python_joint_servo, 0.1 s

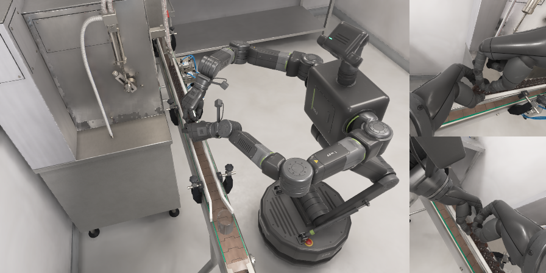R joints 98 41 -74 91 78 -73 22, 587 -146 1012, 0 1 -100, 87 49 1, 2, tips 14 37 123, 22 44 120, 5 64 126, -10 43 56, -22 41 51. L joints 95 16 -92 85 -129 33 -70, 596 -148 975, 0 -81 -59, -100 0 -1, 24, tips 15 -28 124, 23 -66 125, 6 -69 124, -10 -43 56, -22 -42 51. Torso joints 225. Camera 757 784 1884, -15 -68 -72, -97 26 -4
right.servo_j([1.713, 0.708, -1.283, 1.590, 1.366, -1.268, 0.384])
right.gripper.move(0.002)
right.move_thumb(0.014, 0.037, 0.123)
right.move_index(0.022, 0.044, 0.120)
right.move_middle(0.005, 0.064, 0.126)
right.move_ring(-0.010, 0.043, 0.056)
right.move_little(-0.022, 0.041, 0.051)
left.servo_j([1.656, 0.278, -1.605, 1.487, -2.257, 0.581, -1.218])
left.gripper.move(0.024)
left.move_thumb(0.015, -0.028, 0.124)
left.move_index(0.023, -0.066, 0.125)
left.move_middle(0.006, -0.069, 0.124)
left.move_ring(-0.010, -0.043, 0.056)
left.move_little(-0.022, -0.042, 0.051)
torso.move(0.225)

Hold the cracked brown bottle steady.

right.servo_j([1.721, 0.708, -1.293, 1.590, 1.375, -1.271, 0.385])
right.gripper.move(0.000)
right.move_index(0.021, 0.044, 0.120)
right.move_middle(0.005, 0.064, 0.127)
right.move_ring(-0.010, 0.044, 0.056)
left.servo_j([1.658, 0.283, -1.605, 1.490, -2.244, 0.579, -1.222])
left.gripper.move(0.009)
left.move_thumb(0.021, -0.066, 0.107)
left.move_index(0.022, -0.047, 0.119)
left.move_middle(0.005, -0.052, 0.119)
left.move_ring(-0.011, -0.042, 0.056)
